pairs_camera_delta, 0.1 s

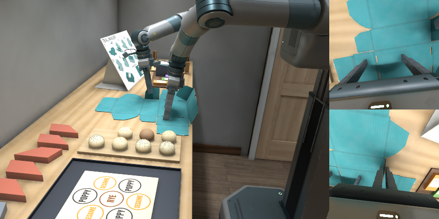R -71 -93 1403, 16 92 36, 3 -37 93, 10. L 9 7 1249, -20 91 37, 5 -37 93, 128. Base. Camera 489, 5 -93 -37

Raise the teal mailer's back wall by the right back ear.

R: position x=-1 y=+3 z=+2 rotation rx=+0.3 ry=-0.1 rz=+0.0 | L: position x=+1 y=+13 z=+4 rotation rx=+0.0 ry=+0.5 rz=+0.1 grip=+1 | base forward=+0 left=+0 turn_left=+0.0
